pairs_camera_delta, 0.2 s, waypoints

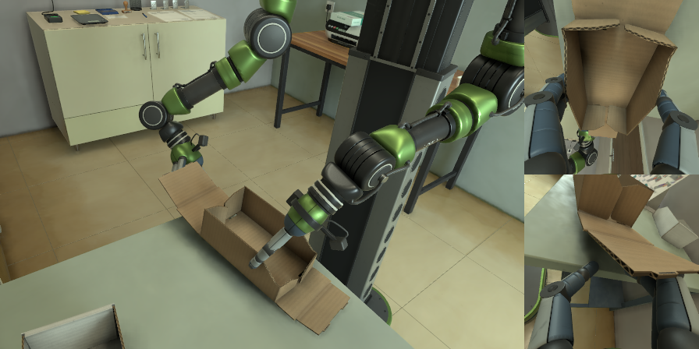R -160 49 900, 30 83 -46, -62 -20 -76, 36, tips 0 -27 146, 12 26 147, -12 25 147. L 32 131 722, -41 56 72, -63 41 -66, 117, tips 0 70 146, 12 -64 149, -12 -65 149. Base. Camera 592, 9 -83 -56

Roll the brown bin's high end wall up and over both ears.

R: position x=+14 y=+10 z=-12 rotation rx=+0.2 ry=-5.3 rz=+1.2 grip=+1 thumb thumb_x=+0 thumb_y=+0 thumb_z=+0 index index_x=+0 index_y=+0 index_z=+0 middle middle_x=+0 middle_y=+0 middle_z=+0 | L: position x=-5 y=+9 z=+11 rotation rx=-4.1 ry=+2.7 rz=-3.6 grip=-15 thumb thumb_x=+0 thumb_y=-24 thumb_z=+5 index index_x=+0 index_y=+22 index_z=+3 middle middle_x=+0 middle_y=+24 middle_z=+3 | base forward=+0 left=+0 turn_left=+0.0
